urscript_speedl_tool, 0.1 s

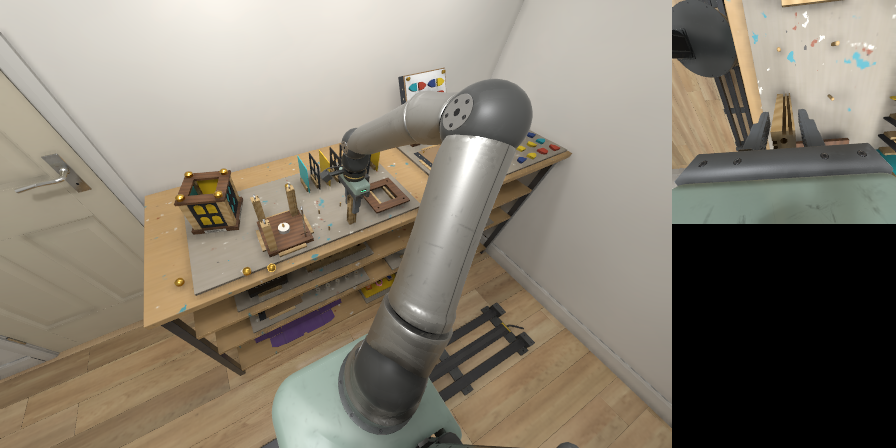R 53 579 575, 0 100 0, -44 0 90, 38. Base. Camera 675, 0 76 65, 100 0 0

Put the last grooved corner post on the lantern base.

speedl(in_tool([0.000, 0.003, 0.005, 0.00, 0.00, 0.00]), a=5)
rq_move(255)
set_base([0.000, 0.000, 0.00])
